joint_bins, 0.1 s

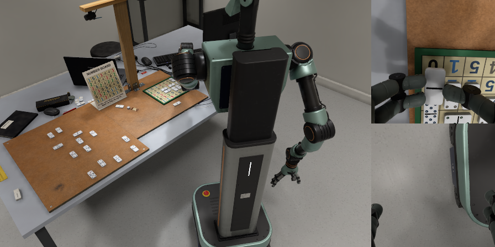R joints -46 10 78 14 -31 -89, 3 -310 447, 0 0 -100, 9 100 0, 126, tips 0 -75 146, 12 74 147, -12 74 147. L joints 43 -10 58 -11 -103 -51, 611 165 788, -4 6 -100, -57 82 8, 18, tips 0 19 129, 12 -16 130, -12 -16 130. Torso joints 656. Base. Camera -975 371 1793, 76 -9 -64, -15 -99 -3

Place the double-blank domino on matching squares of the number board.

128 128 128 128 128 128 255 128 128 128 128 128 128 128 128 128 128 128 125 128 132 128 6 128 128 128 128 128 128 128 128 128 128 128 128 128
